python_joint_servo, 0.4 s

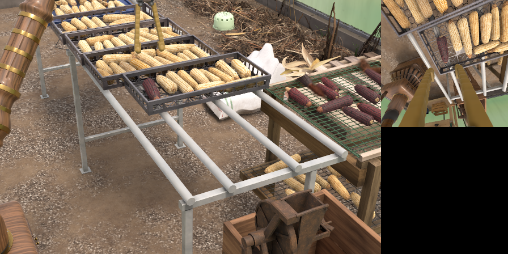R joints -36 40 64 -13 92 -41, 829 498 1066, -8 -34 -94, 98 -21 0, 75. Camera 63 -1459 1923, 38 77 -51, 90 -44 0
arm.servo_j([-0.628, 0.691, 1.111, -0.229, 1.607, -0.708])
arm.gripper.move(0.075)

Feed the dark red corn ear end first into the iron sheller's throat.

arm.servo_j([-0.665, 0.790, 1.025, -0.226, 1.597, -0.695])
